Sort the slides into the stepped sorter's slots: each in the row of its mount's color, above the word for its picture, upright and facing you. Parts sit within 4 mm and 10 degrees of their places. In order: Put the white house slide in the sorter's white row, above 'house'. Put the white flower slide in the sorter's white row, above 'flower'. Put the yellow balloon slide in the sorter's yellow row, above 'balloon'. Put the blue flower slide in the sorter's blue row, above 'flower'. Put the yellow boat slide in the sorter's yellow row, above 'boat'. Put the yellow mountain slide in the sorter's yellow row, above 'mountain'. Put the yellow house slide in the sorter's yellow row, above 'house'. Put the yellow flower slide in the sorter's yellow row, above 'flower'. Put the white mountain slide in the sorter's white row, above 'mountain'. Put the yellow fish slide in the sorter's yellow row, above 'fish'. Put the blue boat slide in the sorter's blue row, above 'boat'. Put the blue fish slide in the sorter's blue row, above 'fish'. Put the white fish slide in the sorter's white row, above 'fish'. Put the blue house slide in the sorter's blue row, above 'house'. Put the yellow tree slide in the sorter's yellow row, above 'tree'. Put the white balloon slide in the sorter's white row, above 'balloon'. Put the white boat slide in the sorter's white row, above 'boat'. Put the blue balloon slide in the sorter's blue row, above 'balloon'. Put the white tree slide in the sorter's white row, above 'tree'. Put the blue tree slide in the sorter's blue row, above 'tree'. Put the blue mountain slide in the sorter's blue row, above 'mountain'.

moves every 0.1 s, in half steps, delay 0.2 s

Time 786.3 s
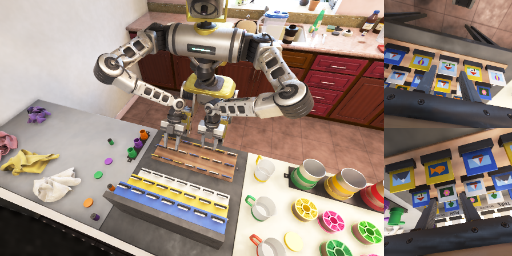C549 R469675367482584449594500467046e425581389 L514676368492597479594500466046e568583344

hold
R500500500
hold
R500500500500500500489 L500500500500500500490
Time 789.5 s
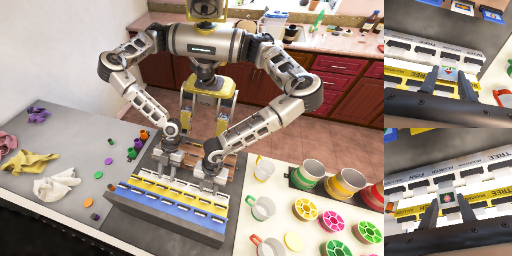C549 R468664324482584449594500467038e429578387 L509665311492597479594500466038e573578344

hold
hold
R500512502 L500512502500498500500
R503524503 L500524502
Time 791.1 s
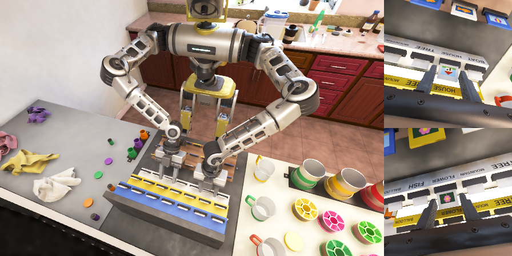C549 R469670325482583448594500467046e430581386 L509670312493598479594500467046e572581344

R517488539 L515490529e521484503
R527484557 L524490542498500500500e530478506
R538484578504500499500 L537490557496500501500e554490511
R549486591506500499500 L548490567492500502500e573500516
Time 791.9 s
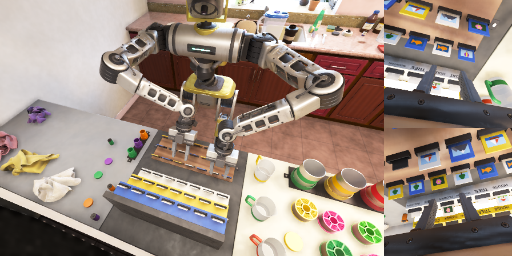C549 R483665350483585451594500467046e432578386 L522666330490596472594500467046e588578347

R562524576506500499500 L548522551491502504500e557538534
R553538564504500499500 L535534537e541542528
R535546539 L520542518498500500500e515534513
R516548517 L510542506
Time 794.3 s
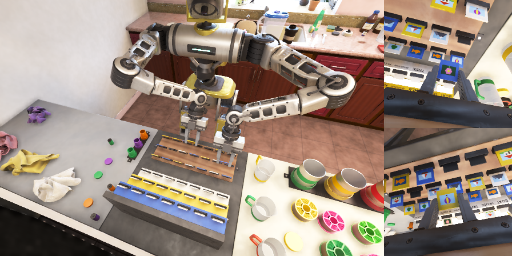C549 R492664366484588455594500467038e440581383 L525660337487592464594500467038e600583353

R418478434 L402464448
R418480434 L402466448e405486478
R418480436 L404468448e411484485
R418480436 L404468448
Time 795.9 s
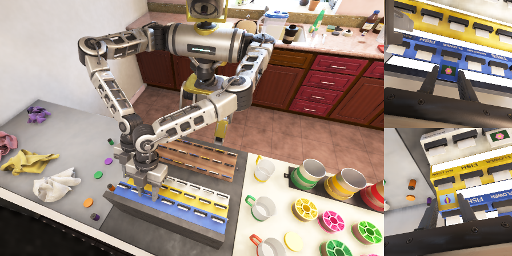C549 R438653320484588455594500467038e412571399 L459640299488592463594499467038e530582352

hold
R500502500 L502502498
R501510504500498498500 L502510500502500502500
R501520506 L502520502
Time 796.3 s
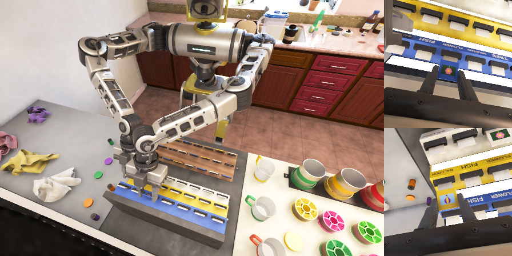C549 R437653320484588455594500467038e412571398 L459641298488592463594499467038e530582352

R501524506 L503522503
R501520506 L503518503
L502510502
R500504500 L502506500500498500500
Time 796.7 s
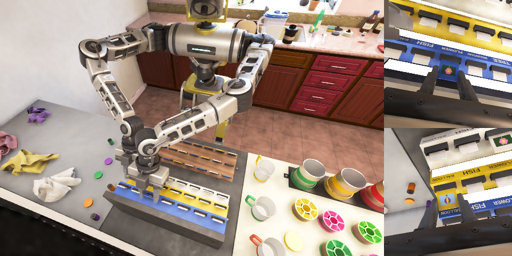C549 R438657321485588455595499467038e412573398 L460644299487592464594500467038e530584352

hold
hold
R500500500500500500510 L500502498500500500510
R500500500500500500508 L500502498500500500508
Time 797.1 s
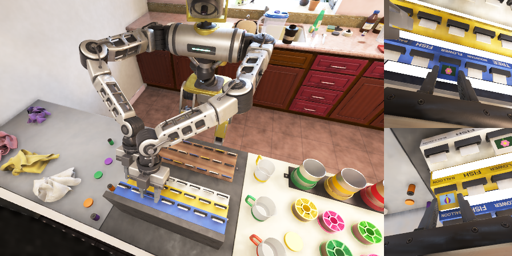C549 R438658322485588455595499467038e412573398 L460645299487592464594501467038e531585352

hold
L498500502
R500500502
R502498508 L504496509
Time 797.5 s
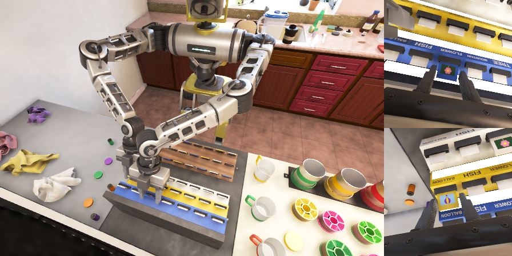C549 R438658322485588455595500467046e412573398 L460645299487592464595501467046e531585352

R505496515e490502508 L508494519e520482489
R511492532e479508517 L518490537
R517492549 L529490555
R524498569504500499500 L543498572496500501500
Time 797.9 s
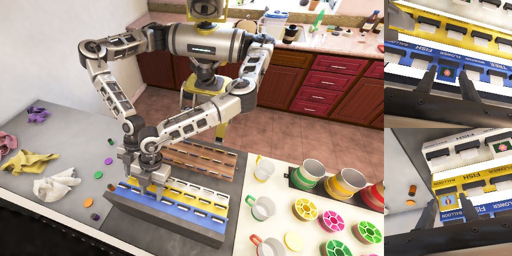C549 R439658324485588455595500467046e411573399 L461644302487592464594501467046e533583350

R529502582508500498500 L556508584494500501500
R531508592510500498500 L566518586494500501500
R532514597513500495500 L570526583494500501500e565488489
R534518599515500495500 L570534576492500502500e558494493
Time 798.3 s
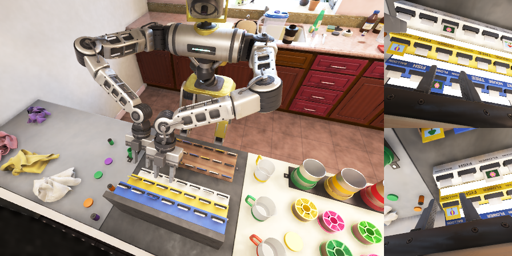C549 R444657340486589458595500467046e406573404 L472645318486591461594500467046e547578346

R534520599517502494500 L572538574490500502500e548504495
R534520597518502496500 L573544572490500502500
R534520597516500497500 L573546570490502502500
R532524595515500495500 L573550568492500502500
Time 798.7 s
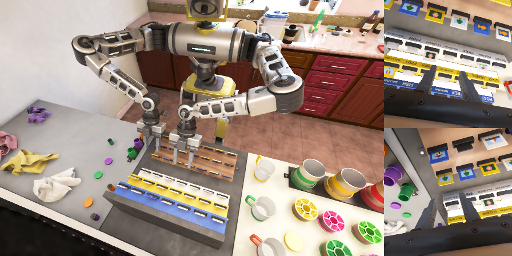C549 R452661361489594468594500467046e403573407 L487652334484588455595500467046e560577344

R530530590513500495500 L570550564492500502500e527538502
R525540574510500498500e506532490 L562558556494500501500e521540501
R519546557506500499500 L551564544496500501500e513546503
R511546532 L532562526
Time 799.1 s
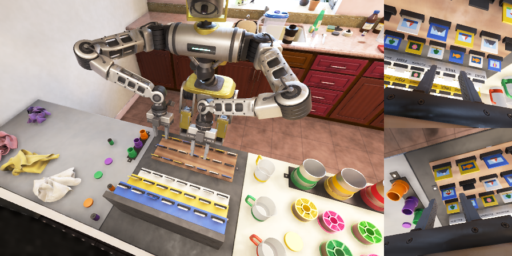C549 R459667381492597477594500467046e402577408 L503663348482584449594500467046e568584344

R505546513e495552505 L517556511
R500534500e494544510 L506542501
R498520498 L502526498
R500508498 L500512498
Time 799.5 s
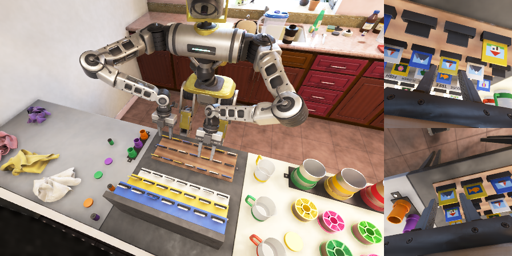C549 R461676387493597479594500467046e403586407 L509676353482584448594500467046e570594345

hold
hold
R500500500
R500500500500500500489 L500500500500500500489
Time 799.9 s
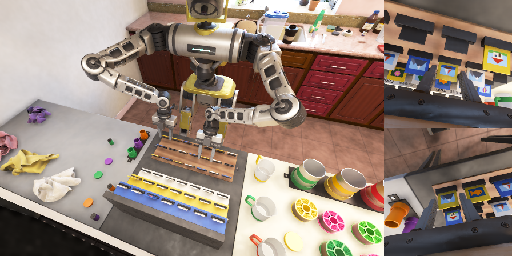C549 R461678386492597479594500467046e402589407 L509678353482584448594500467046e570596345

L498500500
R500498498 L496498501
R499492496 L498494498
R499482494500500500496 L499486496
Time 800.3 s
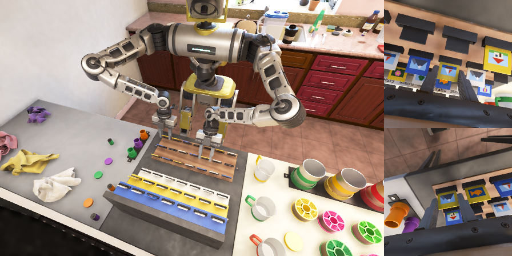C549 R461678387492597479594500467038e402589407 L509678353482584448594500467038e569596345

R502464491 L499474494500500500496
R507450486 L501462494
R513444466 L506452482e518456496
R518446443 L509448467
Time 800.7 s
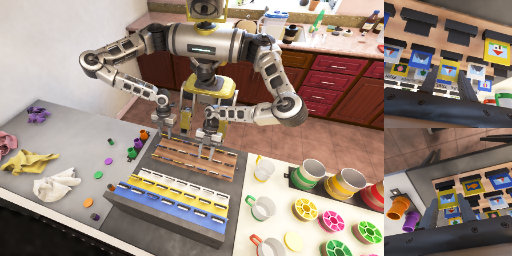C549 R461672385493597479594500467038e402586408 L508674352482584448594500467038e570594345

R523454421 L513450448
R525464408 L515456431
R525474402 L515464421
R527478400 L514470417e541464511
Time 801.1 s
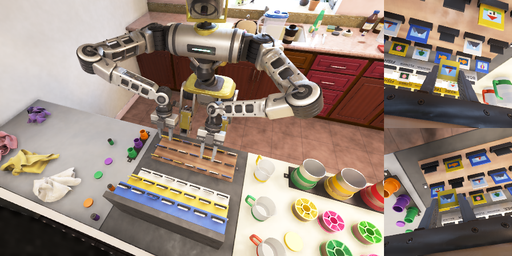C549 R465662371492598479594500467038e406579404 L510663343482584448594500467038e576584345

R526480398 L516474416e533466511
R524480398 L518476416e527472510
R525480400 L516478415e525478509
R527480400 L514478415e516482507
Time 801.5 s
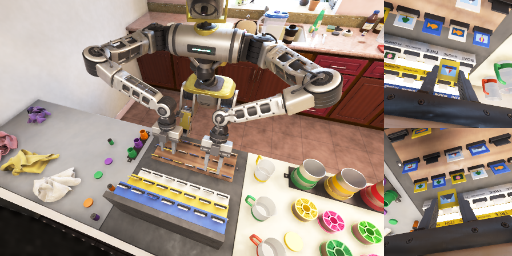C549 R470657350492598479594500467038e415577395 L514656325482584448594500467038e585576347

R525480400 L514478417e512486506
R523480401 L513482421e505490503
R520486405 L509488428e500500500
R516492415 L504494438e500514498
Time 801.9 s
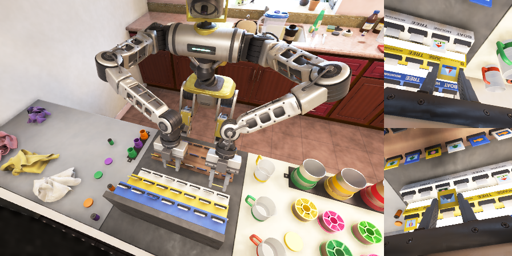C549 R476653328492598480594500467038e428578388 L517652307482584448594500467038e589572348

R507500431 L501504451e497520497
R500508447 L498508464e488514494
R496510464 L497508476
R495508479 L497508486
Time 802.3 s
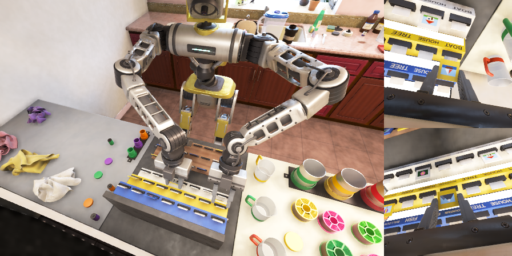C549 R479651311493598480594500467038e443582382 L518651295482584448594500467038e588574348

R496504491
hold
hold
hold
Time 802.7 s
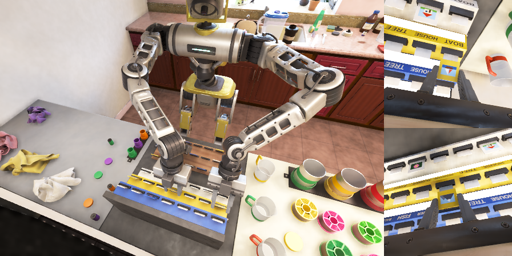C549 R478653307493597479594500467038e448585381 L517653292482584448594500467038e586576347

R500512500 L500510502
R500522502 L501522504500500502500
R501526504500498500500 L501526504
R501520506 L503520503
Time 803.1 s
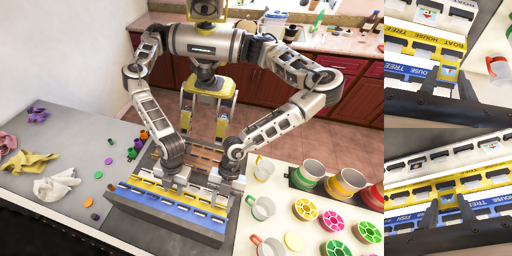C549 R478654307493597479594500467038e448585381 L517654292482584448594500467038e586576347

R501510504 L501510504
hold
hold
R500500500500500500510 L500500500502500500510
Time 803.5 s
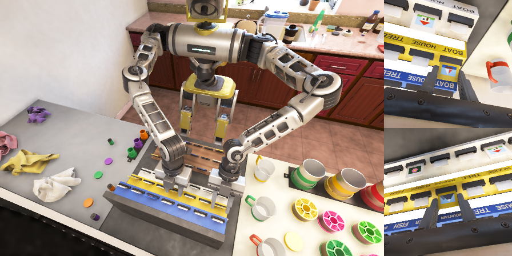C549 R478658308493597479595500468038e448587381 L517657293481583448594500467038e586578347

R500500500500500500508 L500500500502500500508
L500500500
hold
L500500502
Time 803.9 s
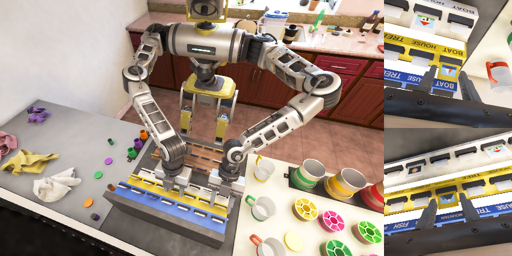C549 R478658308493597479595500468046e448588381 L517657293482584449594500467046e586578347

R501498506 L504498509
R503496514 L507494521
R506494527 L511490541
R507496541 L516490562e529488512
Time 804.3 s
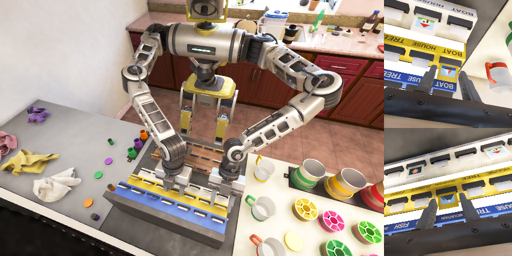C549 R478658309493597479595500467046e448587381 L518657295482584449594500467046e587578347

R506500556496500501500 L517494586505500497500e532486513
R505506569493502504500 L517502605513500495500e532490513
R501512576485502505500 L517512613517500494500e521496510
R499518576477500507500 L518518617521500493500e514502507
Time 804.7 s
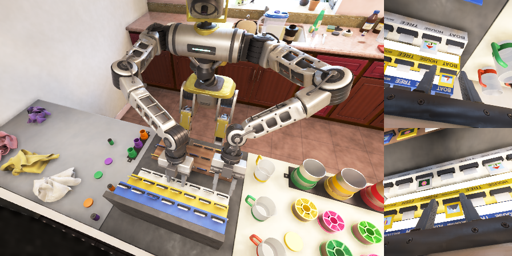C549 R480657319492597477594500467046e440584383 L521655310483585451594500467046e593576349

R494522575475500508500 L514522618523500491500e504504501
R494524573475500510500 L514524618525500490500e493506497
R495532571475500510500 L512528618523500491500e492512494
R494540565479502507500 L511530614521500493500e486522493
